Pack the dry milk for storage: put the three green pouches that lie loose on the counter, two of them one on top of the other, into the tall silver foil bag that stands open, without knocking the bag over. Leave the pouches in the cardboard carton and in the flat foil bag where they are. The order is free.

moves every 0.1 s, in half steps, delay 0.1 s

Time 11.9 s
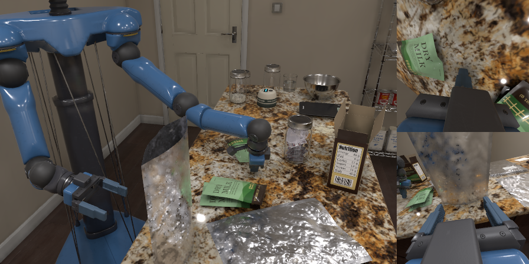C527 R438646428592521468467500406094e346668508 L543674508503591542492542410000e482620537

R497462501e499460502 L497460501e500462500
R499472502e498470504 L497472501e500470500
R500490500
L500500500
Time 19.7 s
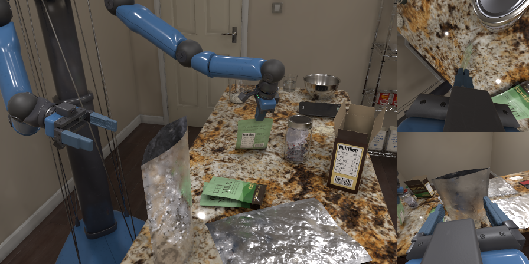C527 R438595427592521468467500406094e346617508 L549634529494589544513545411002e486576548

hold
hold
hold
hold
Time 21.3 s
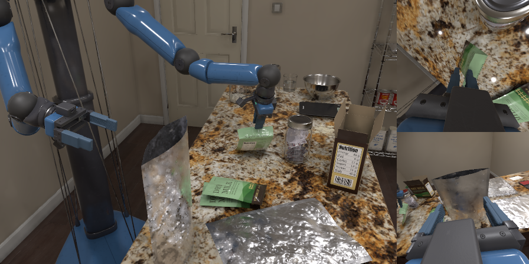C527 R438595428592521468467500406094e346617508 L548641532495593537513538408018e484584553

hold
L500498500500500500495
hold
L498498499500500500497
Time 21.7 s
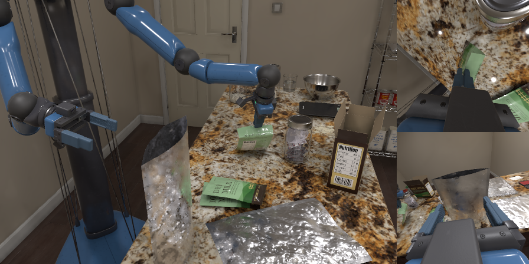C527 R438595428592521468467500406094e346617508 L548642532495593537513538408005e484584553

hold
hold
hold
hold
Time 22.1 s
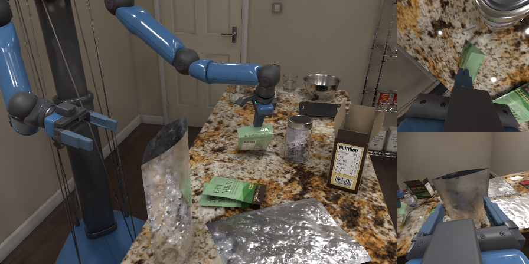C527 R438595428592521468467500406094e346617508 L548641531495593537513538408001e484584553

hold
hold
hold
hold
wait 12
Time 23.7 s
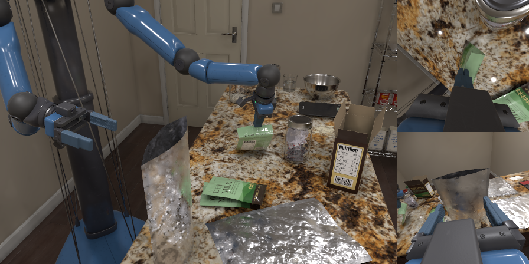C527 R438595428592521468467500406094e346617508 L548641531495593537513538408001e484584553

hold
hold
hold
hold
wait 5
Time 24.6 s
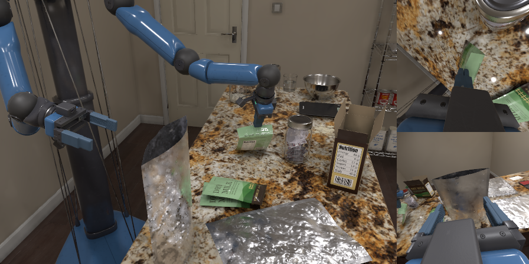C527 R438595428592521468467500406094e346617508 L548641531495593537513538408001e484584553

hold
hold
hold
hold
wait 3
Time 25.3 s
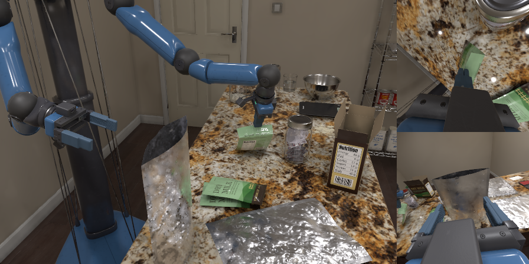C527 R438595428592521468467500406094e346617508 L548641531495593537513538408001e484584553

hold
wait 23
L500504494496502498500
L499510482493506497500
L498516469489510495500
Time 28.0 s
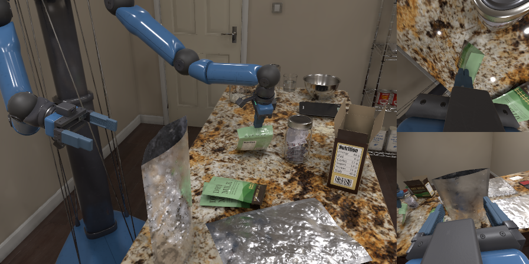C527 R438595428592521468467500406094e346617508 L548642530496593535512536407001e483585553

L498522458485512494500
L495530455483512493500
L492534458483512493500
L489534463482512492500
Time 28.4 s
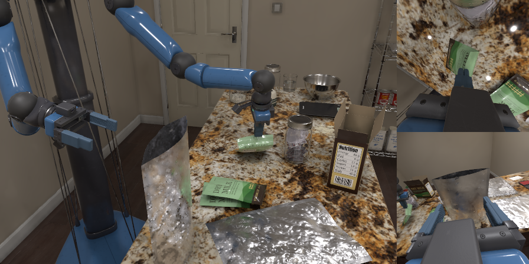C527 R438595428592521468467500406094e346617508 L547648521503597525505525403001e480588552

L488536467482514492500
L486540470483514493500
L487538473485510494500
L491524485491506496500
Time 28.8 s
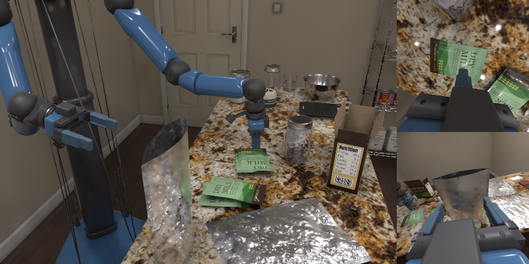C527 R438595428592521468467500406094e346617508 L544657514510599512497513401000e475595554

hold
hold
L500508515497500503525
L500518530495500507540
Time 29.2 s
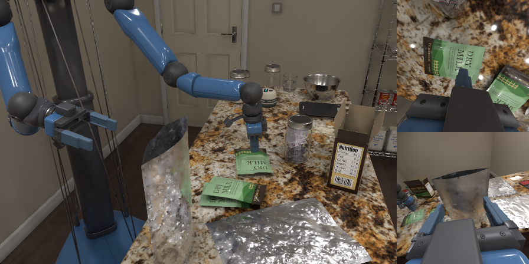C527 R438595427592521468467500406094e346617508 L544659513511599509495509401000e473597555

L501526546494498508540
L501532555492498510540
L502536557491498511540
L502534548492498510535
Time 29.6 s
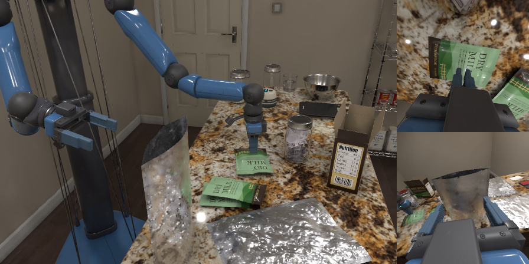C527 R438595428592521468467500406094e346617508 L544665524504600504496504400016e473601561

L501530529495498507500
L498530514
L498524504
L497518501500502500500
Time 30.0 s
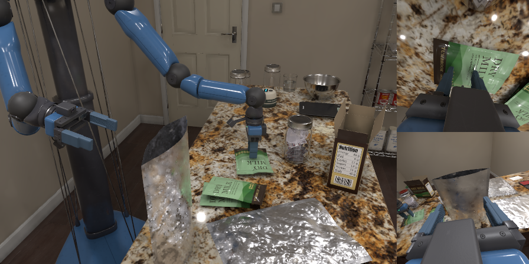C527 R438595428592521468467500406094e346617508 L544672529500600500497500400044e474601565

L495510502500506500500
L489504506500512500500
L479504513500522500500
L471504518500528500500
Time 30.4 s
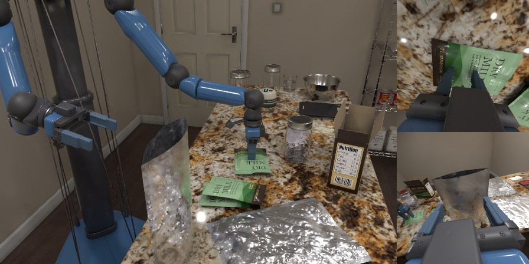C527 R438595428592521468467500406094e346617508 L543674530500600500490500401044e473602566

L466504520500532500500
L464504520501536503500
L463502517501536503500
L463502515500536500500
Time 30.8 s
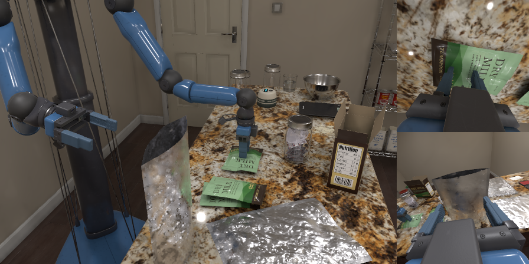C527 R438595428592521468467500406094e346617508 L536674534500600500465500406044e466609570

L462504513500536500500
L461504510502534501500
L462502508501534503500
L461502505501536503500
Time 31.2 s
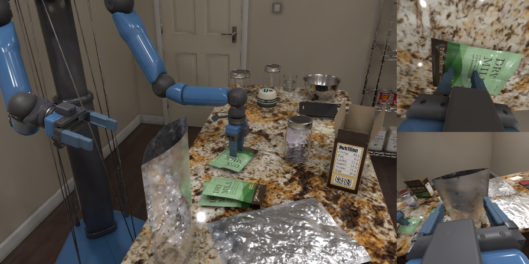C527 R438595428592521468467500406094e346617508 L528674536501600500442500418044e458614573

L460504503502536501500
L461502501502536501500
L459502500501536503500
L458504498499536502500
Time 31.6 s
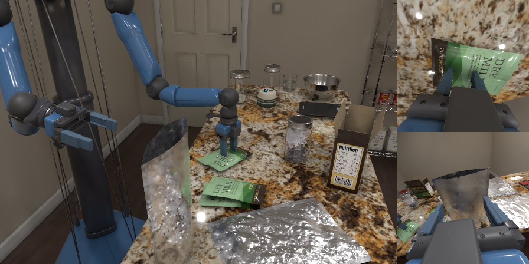C527 R438595428592521468467500406094e346617508 L521674536501600500422501437044e452617576

L458502496500536500500
L457502493502536501500
L456502491501534503500
L457502489499534502500
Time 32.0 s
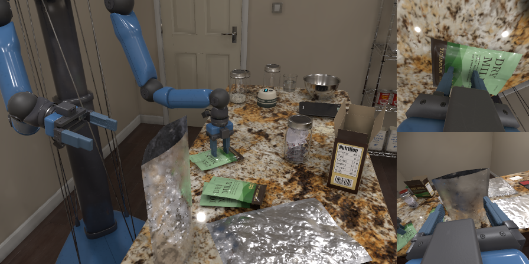C527 R438595428592521468467500406094e346617508 L512674535501600500408501460044e445620578

L456504486500536500500
L457502484500536500500
L456502482499536502500
L456502482501536503500
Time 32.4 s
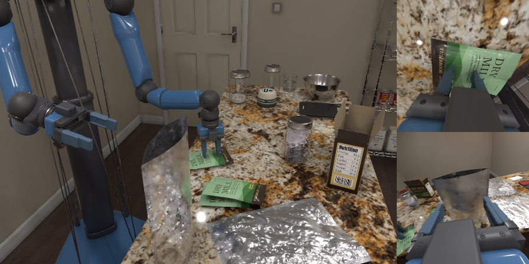C527 R438595428592521468467500406094e346617508 L503674532501600500401501485044e439622579

L455502479502534501500
L457502478500532500500
L468502482499526502500
L479502489499516502500
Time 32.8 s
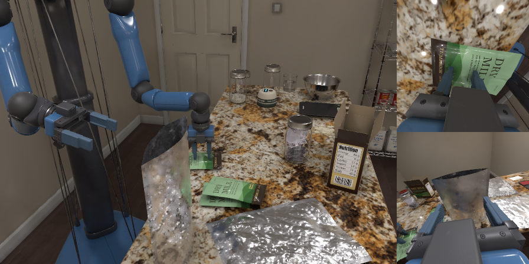C527 R438595428592521468467500406094e346617508 L495674527501600500400501510044e435623580

L487502495500508500500
hold
hold
hold
L496490500
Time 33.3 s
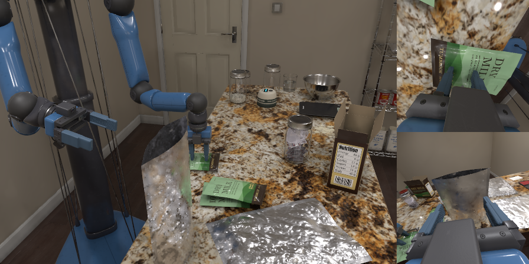C527 R438595428592521468467500406094e346617508 L493674526501600500401501515044e434623580

L491476501499500497497
L482472501498500488500
L472476504498502480500
L464482504494502472500
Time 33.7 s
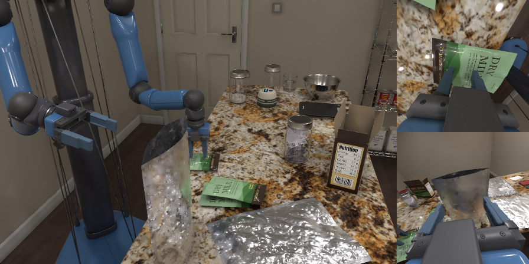C527 R438595427592521468467500406094e346617508 L491670526505600499401505515044e431624582

L459484505494502467500
L456486506493502465500
L458486507493500465500
L458488507495500465500
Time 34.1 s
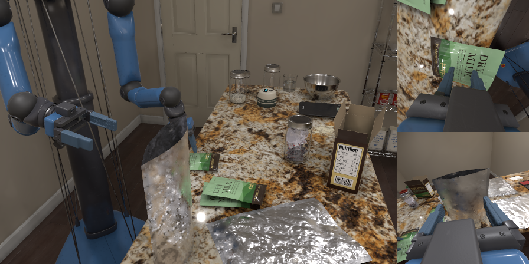C527 R438595428592521468467500406094e346617508 L482666527529596495406529516041e419625594

L459490505495502465497
L458494507493502465497
L460500507493500465500
L460504507493500465500
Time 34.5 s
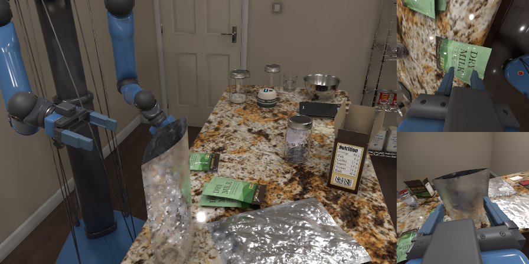C527 R438595428592521468467500406094e346617508 L473664529553584491417554515038e414624609

L460506507495502465500
L462510508495500465500
L465512507492500466500
L475518503492500466500
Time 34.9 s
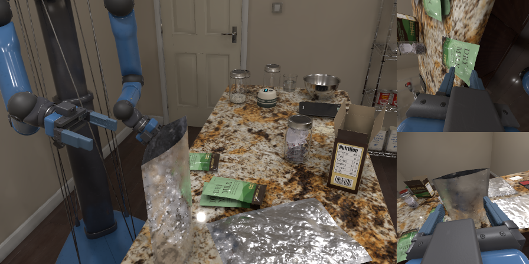C527 R438595428592521468467500406094e346617508 L464665530574566487435575512038e419622617

L488524504494500467500
L500526500494500472500
L514524497496500479500
L526522496497500486500
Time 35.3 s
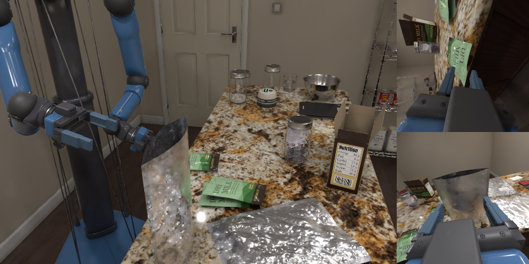C527 R438595428592521468467500406094e346617508 L461670531588545484456589508038e424622616

L533520494499500493500
L535516493
L533514494500500500500
L526510496
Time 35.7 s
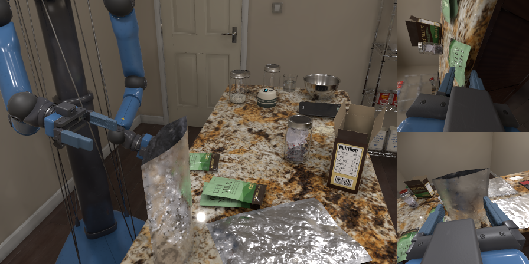C527 R438595428592521468467500406094e346617508 L467674529591538484462592507038e422623613

L518506499
L509502499
hold
hold
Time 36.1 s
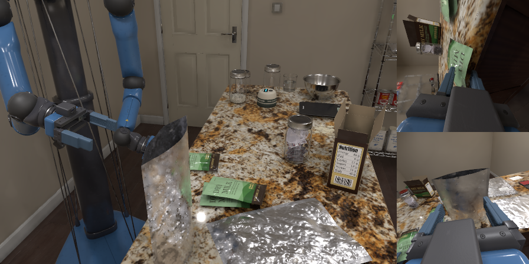C527 R438595428592521468467500406094e346617508 L472676529591538484462592507038e420623612

L500500500500500500493
hold
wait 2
L497500501500500500493
hold
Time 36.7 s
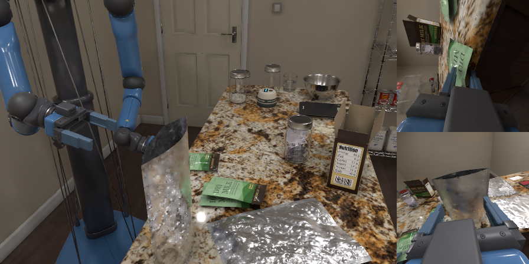C527 R438595428592521468467500406094e346617508 L472676529591538484462592507031e420623612

L500500500500500500493
hold
L500498500500500500493
hold
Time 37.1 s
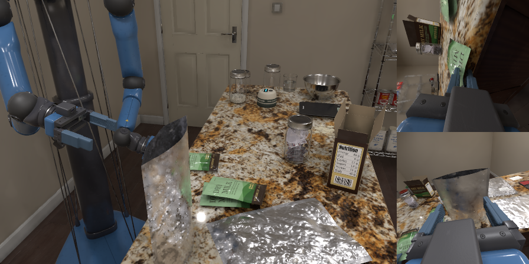C527 R438595428592521468467500406094e346617508 L472676529591538484462592507017e420623612

L499500502500500500497
hold
L500500500500500500497
hold
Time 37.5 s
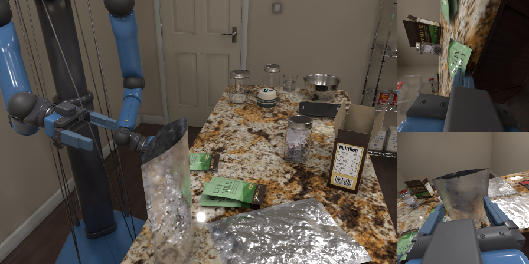C527 R438595428592521468467500406094e346617508 L472676529591538484462592507006e420623612

hold
hold
hold
hold
